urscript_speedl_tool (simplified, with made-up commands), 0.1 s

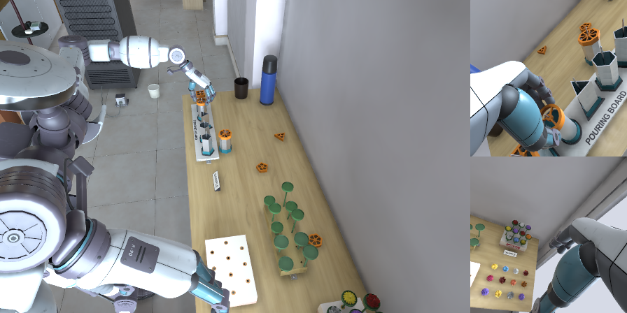R -93 485 177, 0 100 0, 99 0 -12, 119, tips 21 -14 152, 30 130 154, 6 130 155. L -167 953 1315, -1 100 0, -96 -1 26, 45, tips 21 -23 153, 34 -88 155, 9 -89 154. Base. Camera 1931, 0 72 69, 100 0 0

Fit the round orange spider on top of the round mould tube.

right: speedl(in_tool([0.000, 0.000, 0.000, 0.00, 0.00, 0.00]), a=5)
right: rq_move(0)
right: set_thumb([0.000, 0.000, 0.000])
right: set_index([0.000, 0.000, 0.000])
right: set_middle([0.000, 0.000, 0.000])
left: speedl(in_tool([0.002, 0.008, 0.037, 0.00, 0.00, 0.00]), a=5)
left: rq_move(190)
left: set_thumb([0.000, 0.000, 0.000])
left: set_index([0.000, 0.000, 0.000])
left: set_middle([0.000, 0.000, 0.000])
set_base([0.000, 0.000, 0.00])
